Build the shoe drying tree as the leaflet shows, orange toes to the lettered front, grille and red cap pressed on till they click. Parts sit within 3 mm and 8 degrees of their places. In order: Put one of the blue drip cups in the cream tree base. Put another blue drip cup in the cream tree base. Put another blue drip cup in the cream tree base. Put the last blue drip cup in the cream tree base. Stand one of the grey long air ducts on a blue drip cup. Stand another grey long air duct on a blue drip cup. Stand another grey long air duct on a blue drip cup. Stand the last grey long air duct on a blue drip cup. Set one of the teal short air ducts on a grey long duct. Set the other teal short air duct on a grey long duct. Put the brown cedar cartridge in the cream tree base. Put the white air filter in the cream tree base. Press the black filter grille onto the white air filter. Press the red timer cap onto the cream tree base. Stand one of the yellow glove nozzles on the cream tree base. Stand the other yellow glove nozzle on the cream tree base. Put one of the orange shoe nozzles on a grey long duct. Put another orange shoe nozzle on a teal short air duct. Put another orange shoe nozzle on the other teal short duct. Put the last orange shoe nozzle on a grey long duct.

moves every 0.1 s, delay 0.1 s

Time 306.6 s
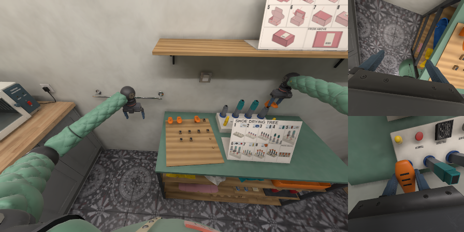C545 R695656432498600498400498500044e669571311 L432665404500600500600500501110e357631304

R499501498500499499500
R499501498501500500500
R499502498
R499502498500500501500
R499503498500499501500
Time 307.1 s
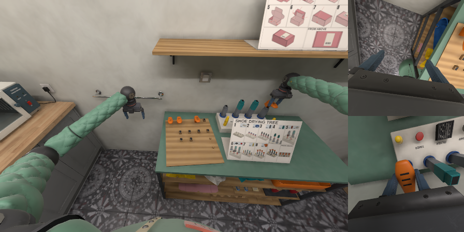C545 R695656432498600498400498500044e669571311 L432665404500600500600500501110e357631304

hold
R499502499500500500500
hold
R498500497501500500500
R498500497
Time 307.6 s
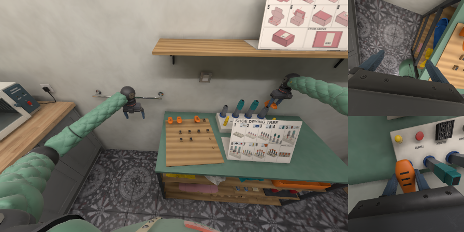C545 R694657432497600499400497499044e670571310 L432665404500600500600500501110e357631304

R499500498
R498500499
R498501499501500499500
hold
R499501498
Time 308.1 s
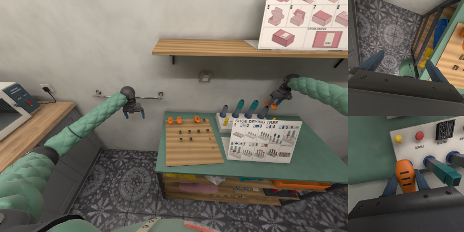C545 R694657432498600501400498499044e671571309 L431665404500600500600500501110e357631304

hold
R498501499500500500500
R498500499501500500500
R498500499
R499500499
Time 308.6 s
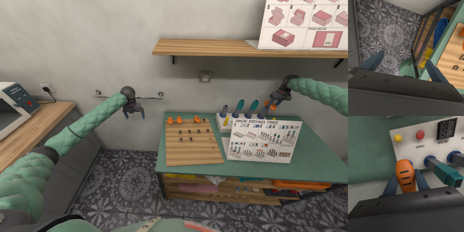C545 R694658432498600502400498499044e671572308 L431665404500600500600500501110e356631303

R498500499
R498500499501500500500
R498501499
hold
R498501498
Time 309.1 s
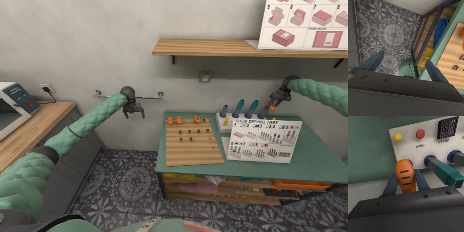C545 R694659432498600503400498499044e671572308 L431665404500600500600500501110e356631303

R498500499
R498499499501500500500
R498500498
R499502498
R499502499
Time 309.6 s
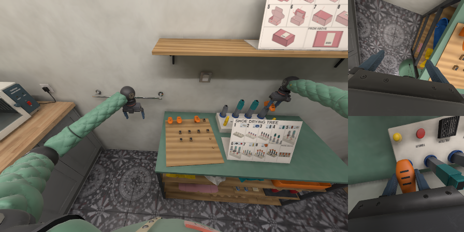C545 R694661432497600504400497499044e671573308 L431665404500600500600500501110e356631303

R498502499 L499499499
R498503498
R499503498500500500500
R499502499
R499500499500500500500
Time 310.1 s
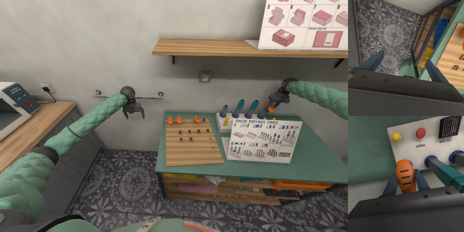C545 R694663432497600504400497499044e671574308 L431665404500600500600500501110e356631303

R499500499501500500500
R499500498
R499500498
R498500499500500500500
R498500499
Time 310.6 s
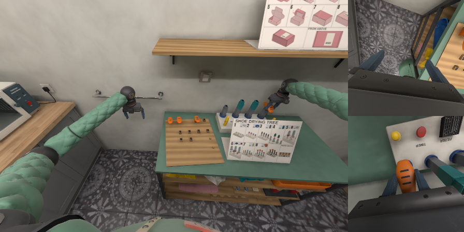C545 R694664432496600506400497499044e671575308 L431665404500600500600500501110e356631303

R498501499501500500500
hold
R499500498
R499500498500500500500
R499501499
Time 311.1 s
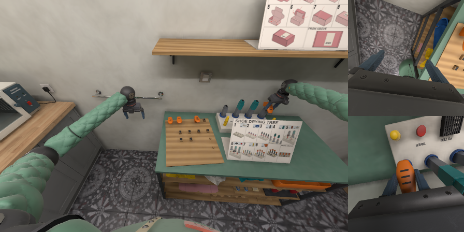C545 R694665433496600507400496499044e671575307 L431665404500600500600500501110e356631303

R499501499501500500500
hold
R499501498
R498502499500500501500
hold
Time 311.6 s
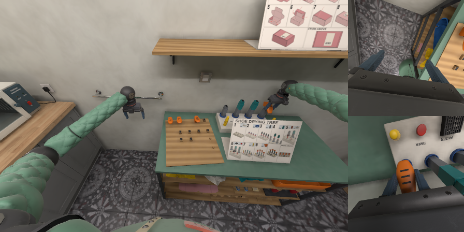C545 R694666433496600508400496499044e671576308 L431665404500600500600500501110e357631304

R498501499500500500500
R499501499501500500500
R499501499
R499502499
R498502499500500500500
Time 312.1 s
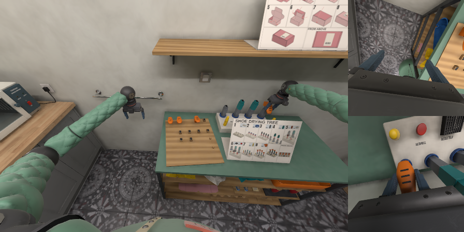C545 R694667433495599510400495499044e671576307 L432665404500600500600500501110e357631304

hold
R498502499501500500500
hold
R499502499
hold
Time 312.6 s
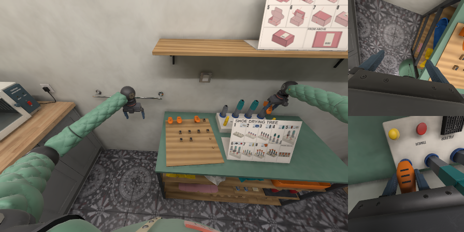C545 R694667433495599511400495499044e672577307 L432665404500600500600500501110e357631304

R498500499500500499500
R498501499
hold
R499501498
R499501499
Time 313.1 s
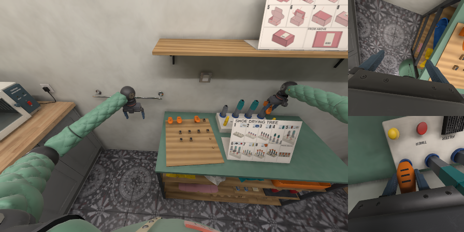C545 R694668433496599511400496499044e672577306 L431665404500600500600500501110e357631304

R499501499
hold
R498501499
hold
R499501499
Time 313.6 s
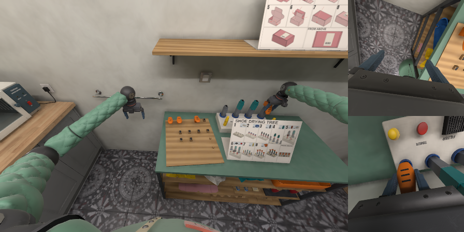C545 R694669433496599511400496499044e672577306 L431665404500600500600500501110e357631304

R499500499
hold
hold
R498482499
R497466498
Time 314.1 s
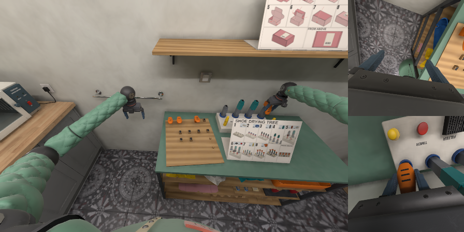C545 R694669433496599511400496499044e672576306 L431665404500600500600500501110e356631304

R489458494
R476463488
R464466484
R454472481
R449479481498503501500
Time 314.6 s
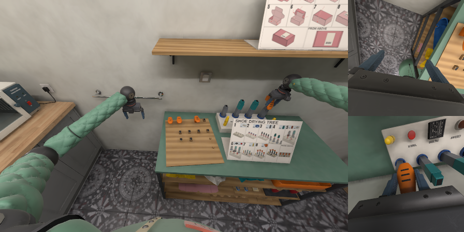C545 R682651428496599511400496499044e680567295 L431665404500600500600500501110e356631303

R446485481495507501500
R444491481493511501500e495494509
R443496481491514501500
R443499482490515501500
R443502483490515502500
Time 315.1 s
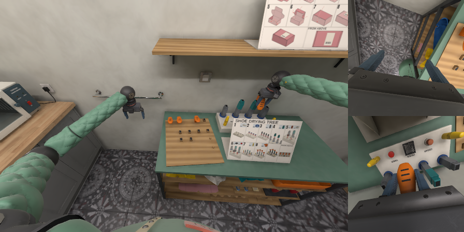C545 R655645418497600502401496516044e681563295 L431665404500600500600500501110e356631304

R442506483491516502500
R444508484491515503500e485506522
R443511484491515504500e484506523
R445512485492515504500
R444514484492516504500
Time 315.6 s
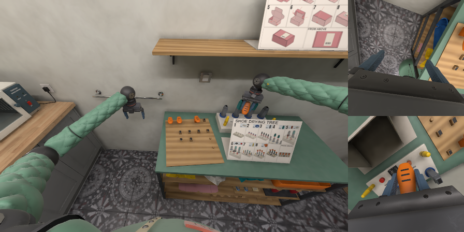C545 R625651410490599487410497544044e676566302 L432665404500600500600500501110e357631303

R444514484492516505500
R445516484492515505500
R446518483493515505500
R446519482493515506500e484517518
R449519482494514506500e486515515
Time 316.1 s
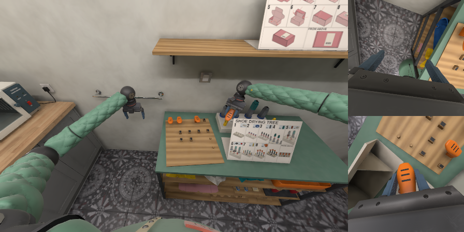C545 R596660401477595478427499568044e671573308 L432665404500600500600500501110e357631303

R451521480497509504500
R454524479499503502500
R456525477
R457527474
R461528472
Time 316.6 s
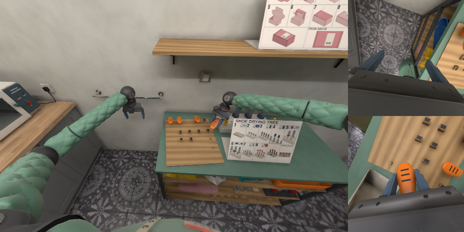C545 R571673390470592476434498576044e666580313 L432665404500600500600500501110e357631303

R464530470
R467532469
R472533470
R479530475e487517508
R485526479
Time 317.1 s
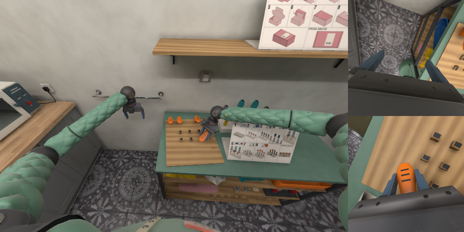C545 R554691374470592476434498576044e661590315 L432665404500600500600500501110e357631303

R492518488
R497512493
R500506497
hold
hold
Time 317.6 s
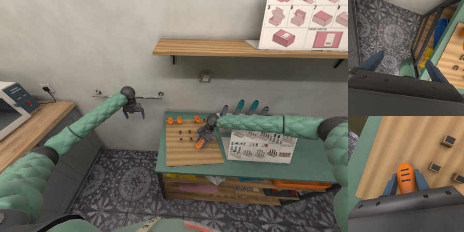C545 R551699370470592476434498576044e660593316 L432665404500600500600500501110e357631303

R500498499
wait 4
R500500500
R500502501499500501500
R501503500499500502500
R501504500
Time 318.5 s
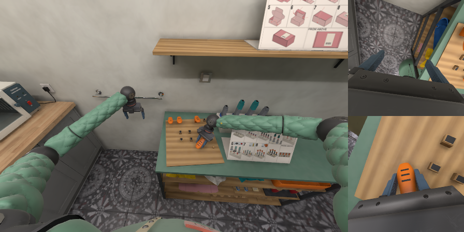C545 R551700370469592475434498575044e660594316 L432665404500600500600500501110e357631304

R501504499
R500504499
R500504499
hold
R500498499
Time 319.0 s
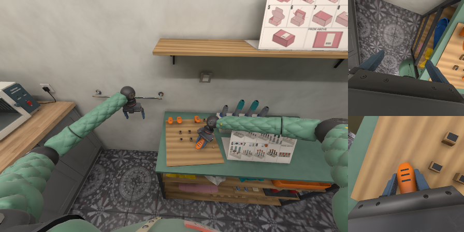C545 R551702371468591475434498575044e659595316 L432665404500600500600500501110e357631304

hold
hold
hold
hold
hold
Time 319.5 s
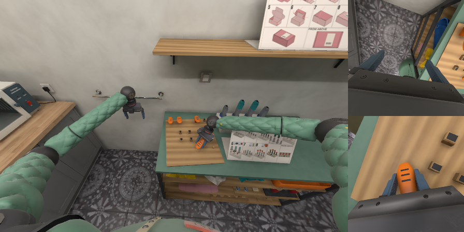C545 R551702370468592475434498575044e659595316 L432665404500600500600500501110e357631303

R501499498500500500519
hold
hold
hold
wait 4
R502493501
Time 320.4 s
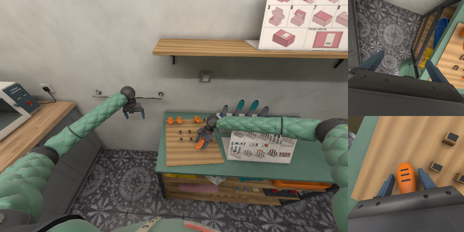C545 R551702370468591475434498575063e659595316 L432665404500600500600500501110e357631303

R507479505
R510471507500500499500
R507477504502500497500
R504487501505500494500
R502492500509500490500
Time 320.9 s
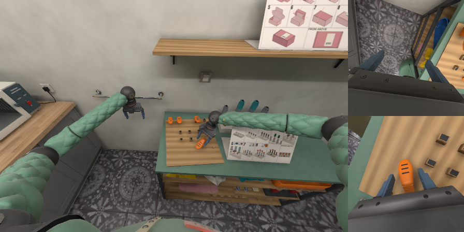C545 R554693373471593477434498575063e662589315 L432665404500600500600500501110e357631303

R502492501511500487500
R501491501512500485500
R501491500513500484500
R501492499512500485500
R500492499512500485500e484491518
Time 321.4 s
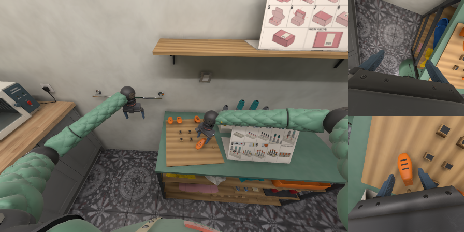C545 R555689374495600498434499575063e659582320 L432665404500600500600500501110e357631303

R499493498513501485500e480493520
R498494498513501485500
R497497496512500485500
R497499497512500485500
R498500497512500485500
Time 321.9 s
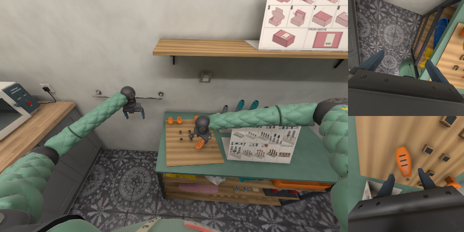C545 R554687373522595520434499575063e650580329 L432665404500600500600500501110e357631304

R499502498513500484500
R500503498513500484500e469507521
R501504499512500485500
R503504500512501486500
R503505499511501486500
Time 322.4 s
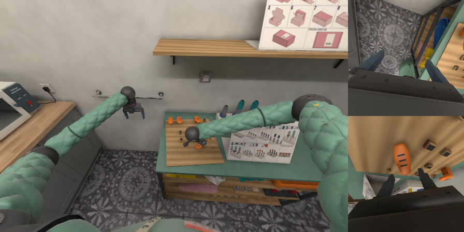C545 R554689373547579541434500575063e636584338 L432665404500600500600500501110e358631303

R502503500510500488500
R502502500508500491500e478506511
R502501499505500494500
R501500499
R501500499501500499500
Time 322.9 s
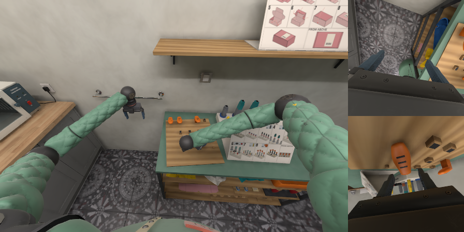C545 R554691373559563551435500576063e627587342 L432665404500600500600500501110e358631303

hold
R501499499
hold
hold
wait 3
R501506499499500500500
